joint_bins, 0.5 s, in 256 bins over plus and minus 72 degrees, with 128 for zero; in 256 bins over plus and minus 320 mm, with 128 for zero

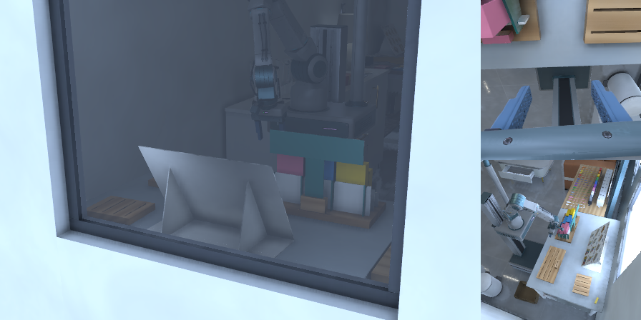R joints 26 35 34 120 -23 48 21, 432 15 975, -26 -1 -97, 5 -100 -1, 72. Torso joints 614. Base. Camera 2274 880 1507, -84 -45 -29, -47 88 -1

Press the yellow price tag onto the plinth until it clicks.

132 127 129 126 131 130 133 167 128 128 128 128
